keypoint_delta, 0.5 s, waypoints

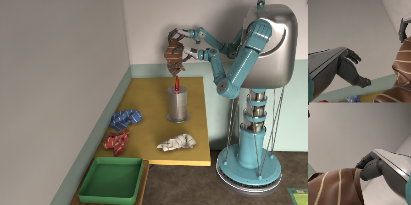R 73 492 1755, -82 57 3, -57 -81 -15, 0, tips 15 43 123, 22 52 125, 5 53 124. L 108 539 1544, -71 54 45, 65 75 12, 68, tips 15 -5 125, 21 -88 125, 4 -88 125. Base. Camera 865, -4 48 87, 100 8 0

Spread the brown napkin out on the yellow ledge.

R496498493t502511496i499491496m499498499 L496541488525473549512512513t500500500i500500500m500500500 B500500500
